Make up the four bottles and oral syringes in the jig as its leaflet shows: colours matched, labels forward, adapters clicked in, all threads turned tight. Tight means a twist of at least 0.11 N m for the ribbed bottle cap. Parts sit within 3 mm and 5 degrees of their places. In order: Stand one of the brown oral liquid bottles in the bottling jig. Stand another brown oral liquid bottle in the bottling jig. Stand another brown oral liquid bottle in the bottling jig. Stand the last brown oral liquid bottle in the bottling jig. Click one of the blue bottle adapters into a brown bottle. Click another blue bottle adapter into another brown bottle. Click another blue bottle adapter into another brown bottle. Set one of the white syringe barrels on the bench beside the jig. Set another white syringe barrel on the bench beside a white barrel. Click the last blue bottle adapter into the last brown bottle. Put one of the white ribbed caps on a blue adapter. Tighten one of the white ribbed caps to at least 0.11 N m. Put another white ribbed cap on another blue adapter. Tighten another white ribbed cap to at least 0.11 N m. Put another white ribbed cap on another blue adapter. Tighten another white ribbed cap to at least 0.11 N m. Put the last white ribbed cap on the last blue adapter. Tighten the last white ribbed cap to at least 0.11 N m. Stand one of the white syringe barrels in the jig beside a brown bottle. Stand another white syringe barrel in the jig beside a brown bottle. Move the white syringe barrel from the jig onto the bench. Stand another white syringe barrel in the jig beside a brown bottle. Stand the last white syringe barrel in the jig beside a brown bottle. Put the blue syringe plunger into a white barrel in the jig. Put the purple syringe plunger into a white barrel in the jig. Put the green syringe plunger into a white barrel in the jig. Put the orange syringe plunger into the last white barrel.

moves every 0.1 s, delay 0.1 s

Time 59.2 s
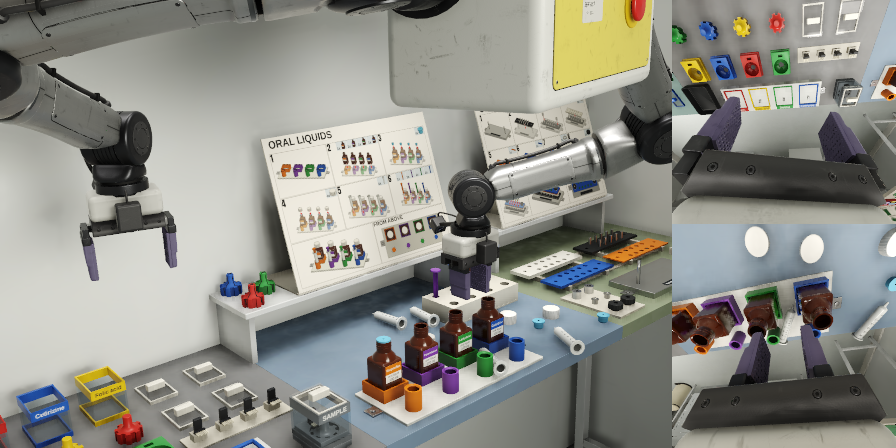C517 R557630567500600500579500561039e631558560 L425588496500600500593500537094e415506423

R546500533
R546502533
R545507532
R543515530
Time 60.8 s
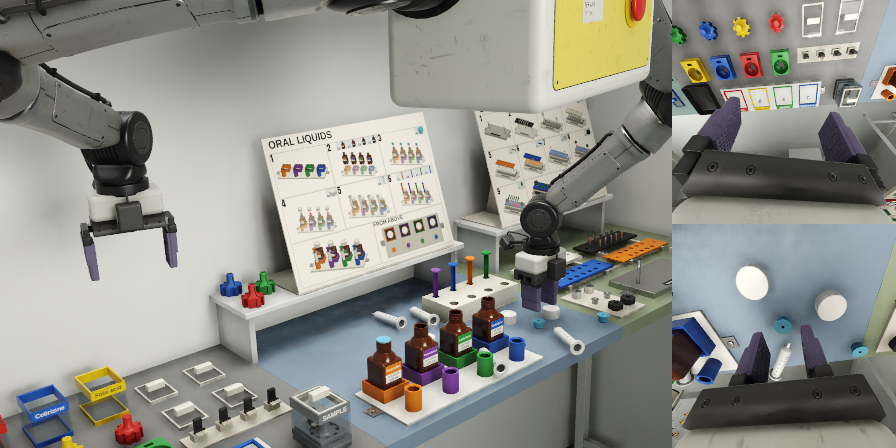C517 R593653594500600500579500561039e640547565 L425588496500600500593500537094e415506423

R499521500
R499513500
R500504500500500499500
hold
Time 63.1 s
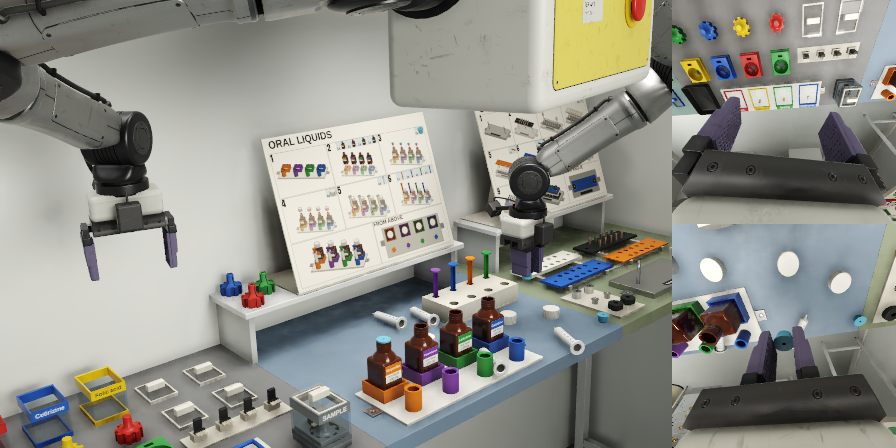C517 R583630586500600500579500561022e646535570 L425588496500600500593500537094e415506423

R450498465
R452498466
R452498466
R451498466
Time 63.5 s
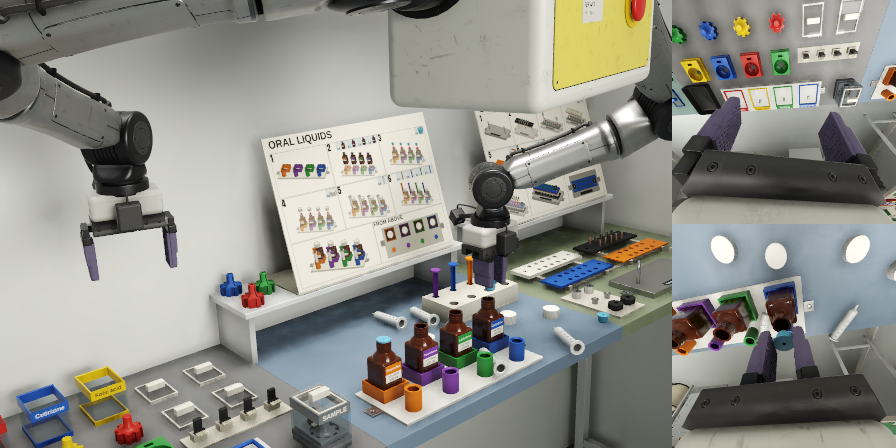C517 R560629569500600500579500561022e634555562 L425588496500600500593500537094e415506423

R451498465
R451498466
R454500467
R462506474
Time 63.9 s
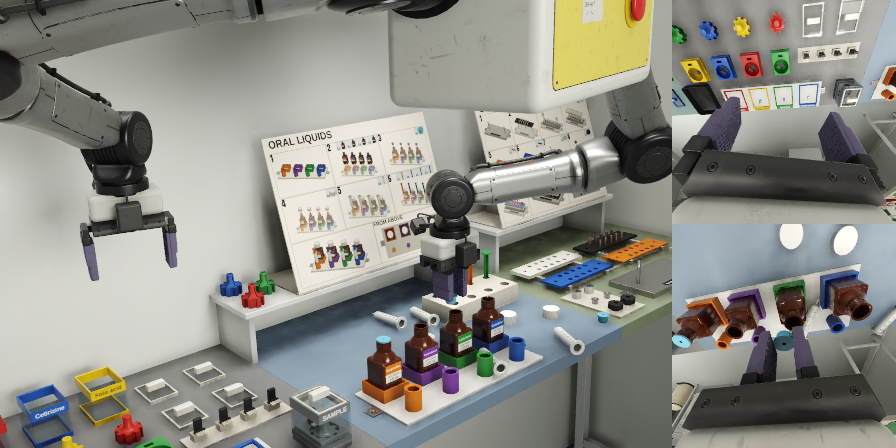C517 R539628554500600500579500561022e617570553 L425588496500600500593500537094e415506423

R475511482
R488508491
R496503497
hold
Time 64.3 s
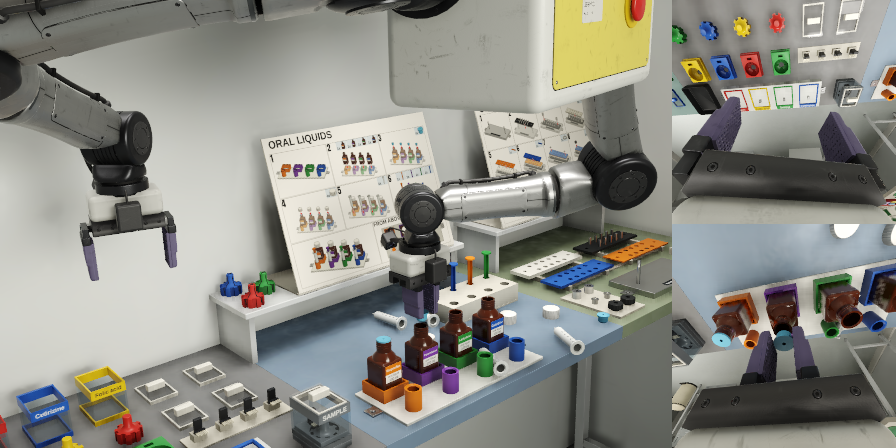C517 R530631546500600500579500561022e610574549 L425588496500600500593500537094e415506423

hold
R501503500
R501506500
R501508500
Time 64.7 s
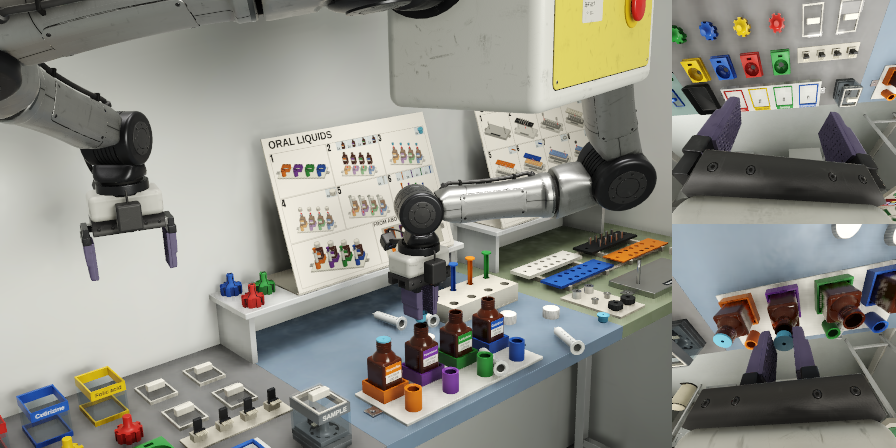C517 R530632547500600500579500561022e610574549 L425588496500600500593500537094e415506423

R500507500
R500504500
R500502500
hold
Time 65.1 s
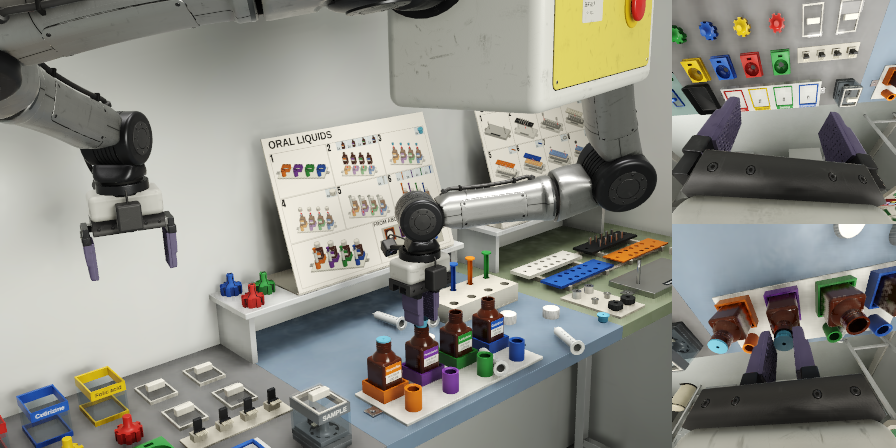C517 R530634547500600500579500561022e610574549 L425588496500600500593500537094e415506423

hold
R500506500
R500510500
R500513500
R500515500
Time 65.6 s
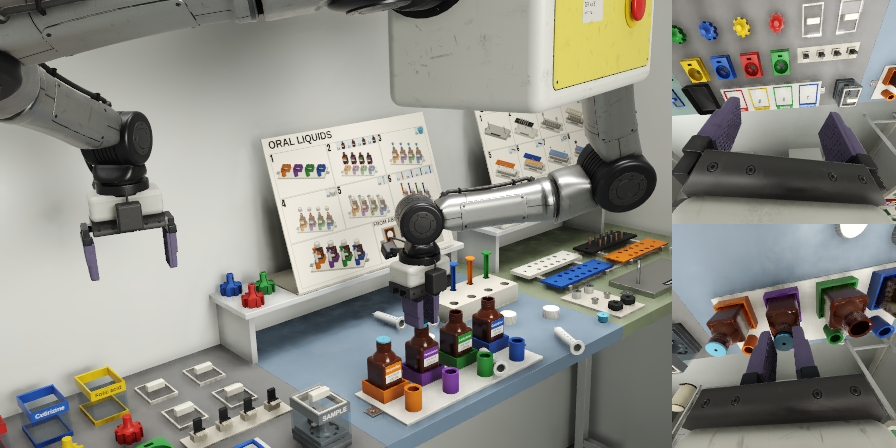C517 R530636547500600500579500561022e610575548 L425588496500600500593500537094e415506423

hold
hold
R500506499
R500502499
R500501499
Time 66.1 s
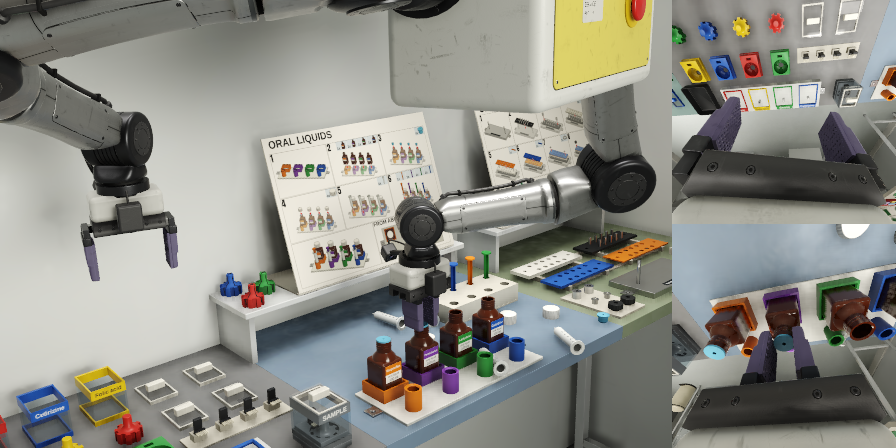C517 R530637547500600500579500561022e610575548 L425588496500600500593500537094e415506423

hold
hold
hold
R501501500500500500514
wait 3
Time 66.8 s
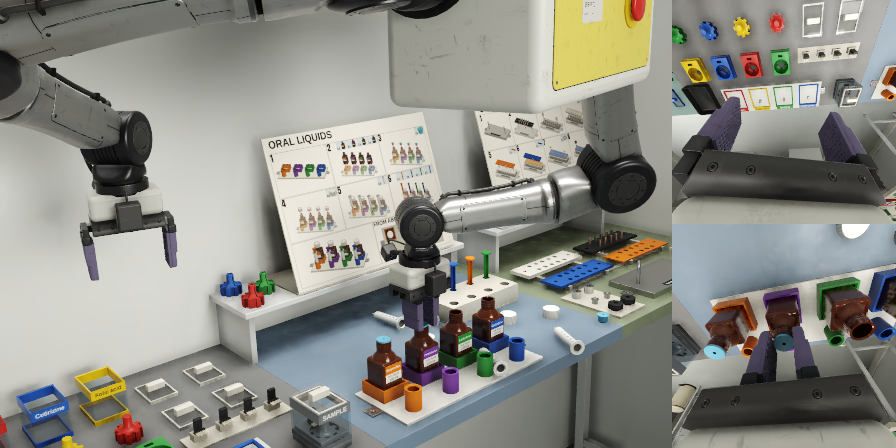C517 R530637547500600500579500561022e610575548 L425588496500600500593500537094e415506423

hold
hold
hold
hold
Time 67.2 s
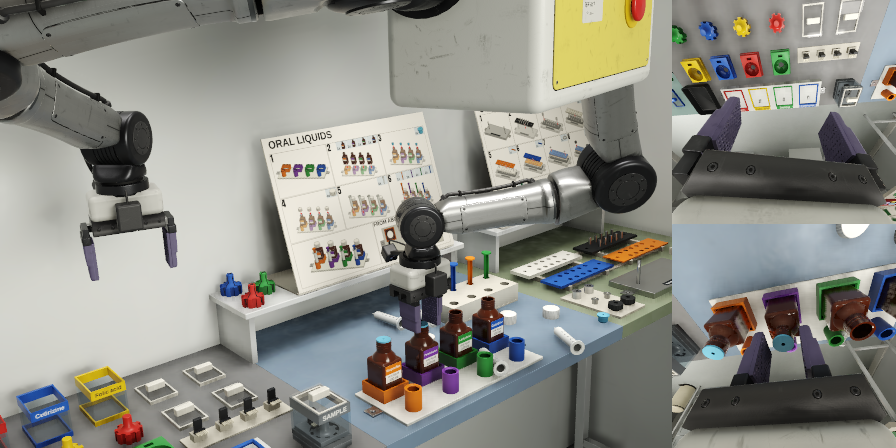C517 R530637547500600500579500561036e610575548 L425588496500600500593500537094e415506423

R506488503500504500503
R516477508500508500500e518490507
R531482516500512500500
R544494522500516500500
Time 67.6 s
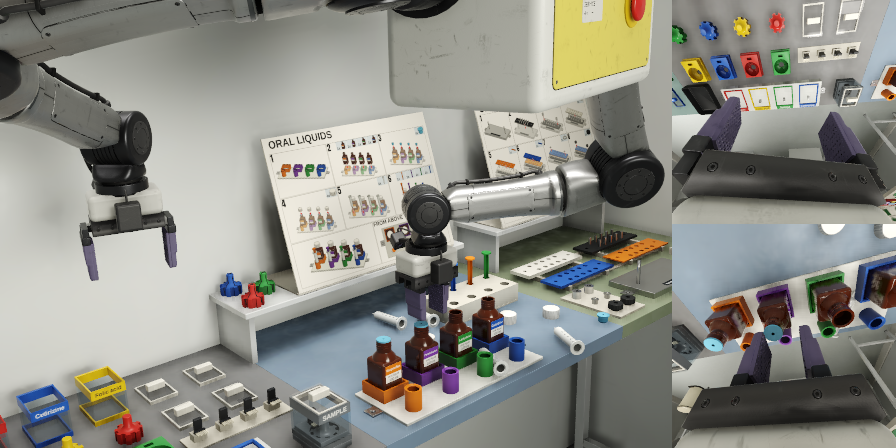C517 R537630550500600500585500552036e617571550 L425588496500600500593500537094e415506423

R551500523500518500500
R551500524500518500500
R550500525500518500500
R550500525500518500500
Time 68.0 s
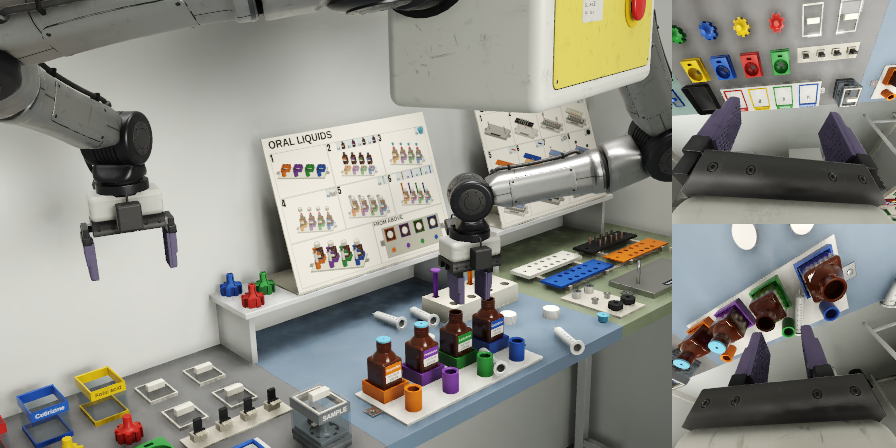C517 R558630561500600500596500528039e635560551 L425588496500600500593500537094e415506423

R551500525500518500500
R550500525500518500500
R550500525500518500500e528469501
R550501524500517500500
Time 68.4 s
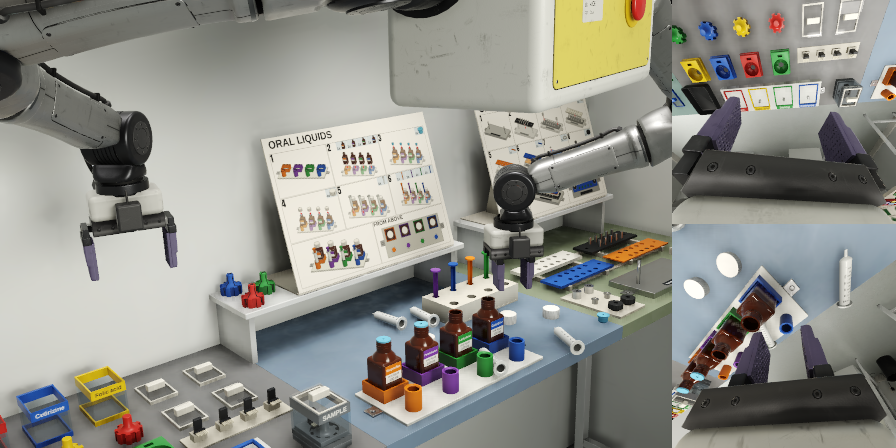C517 R579630573500600500600500501039e649547551 L425588496500600500593500537094e415506423

R550501525500517500500
R551501524501518500500
R550500524501518499500
R550502524500518499500
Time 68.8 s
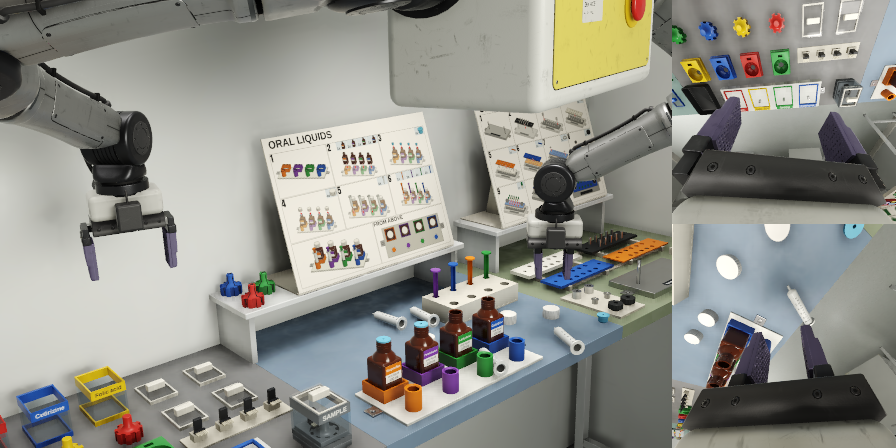C517 R601630584500600500597500475039e658536550 L425588496500600500593500537094e415506423

R548508524500518500500
R545516522500518500500
R538526518500517500500
R530533516500515500500
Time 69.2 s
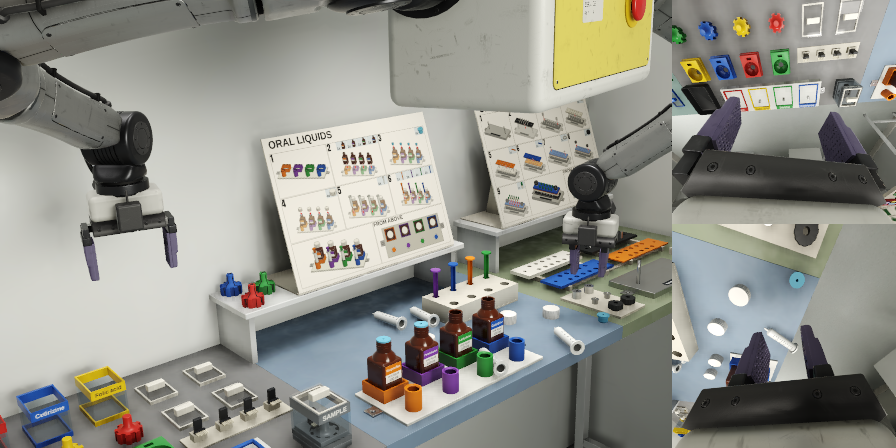C517 R620637594500600500587500450039e659536547 L425588496500600500593500537094e415506423

R521534510500512499500
R513530506500508499500
R506518502501504500500
R502506501501501500500
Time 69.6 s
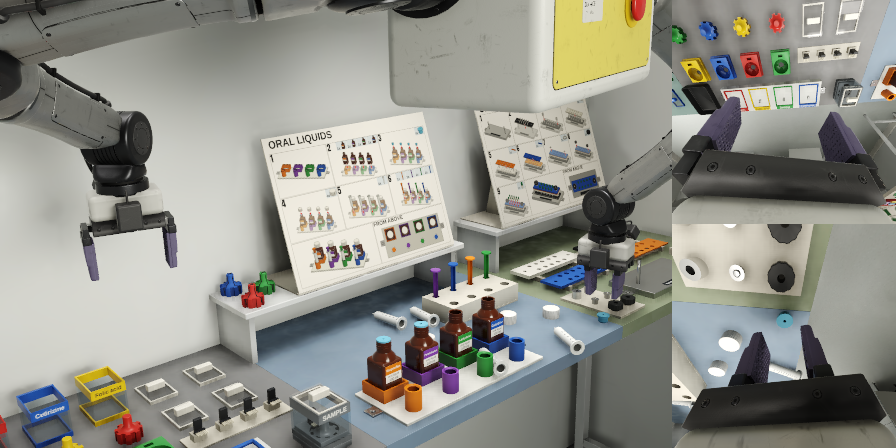C517 R626649597500600499580500440039e654544546 L425588496500600500593500537094e415506423

hold
hold
R499510500
R499520500
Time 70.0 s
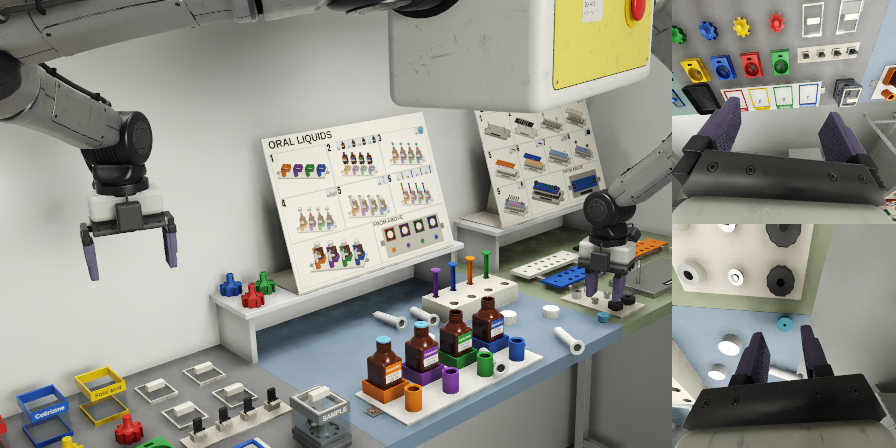C517 R626650597500600500580500439039e652546546 L425588496500600500593500537094e415506423

R498524499
R499521500
R500513500
hold
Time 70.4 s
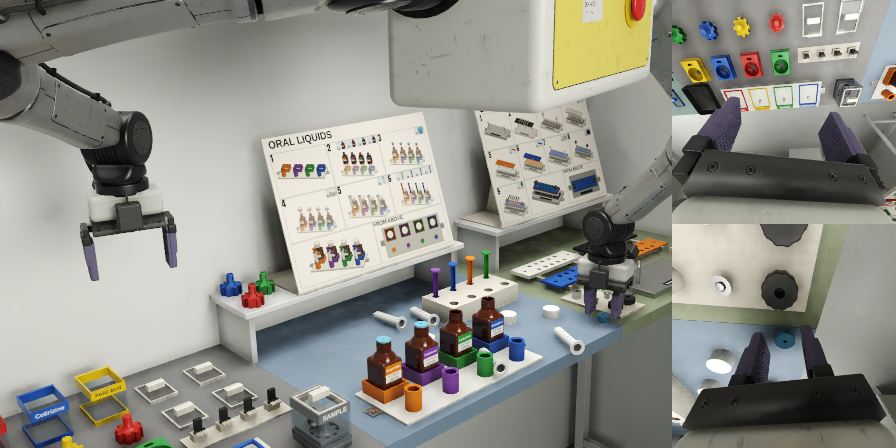C517 R626659597500600500580500439039e647553546 L425588496500600500593500537094e415506423

hold
R501500499500500500461
R500500500
hold
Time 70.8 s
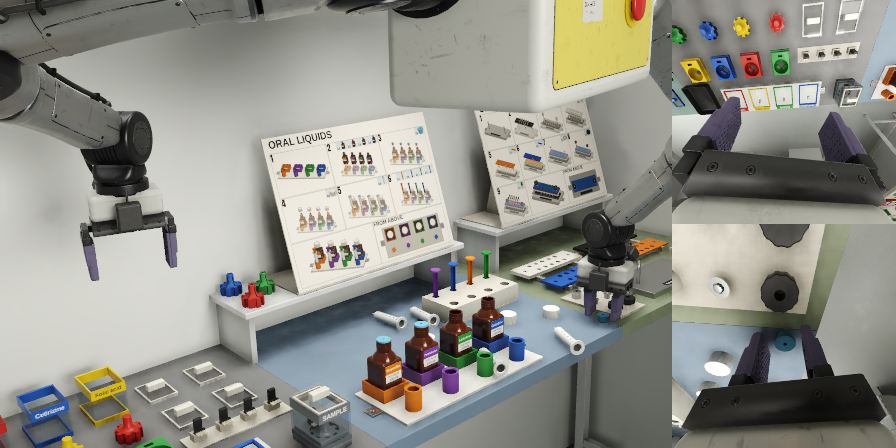C517 R626659597500600500580500439035e647553546 L425588496500600500593500537094e415506423

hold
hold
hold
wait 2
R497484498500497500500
